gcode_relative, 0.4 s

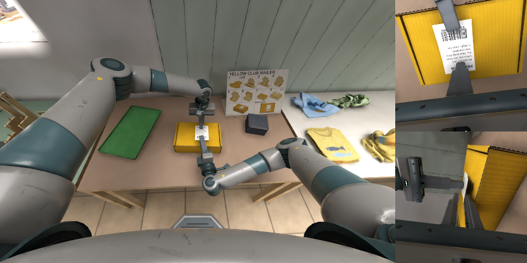R 550 -21 919, 98 15 -14, -14 0 -99, 16. L 646 -20 912, 1 0 -100, 2 100 0, 0. Base. Head 0 53. Camera 129 0 1547, 60 0 -80, 0 -100 0

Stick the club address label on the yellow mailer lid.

T1 G91 G1 X-57.1 Y-9.0 Z8.8 A0.0 B0.0 C0.0 S16.3
T2 G91 G1 X-7.1 Y-0.6 Z14.6
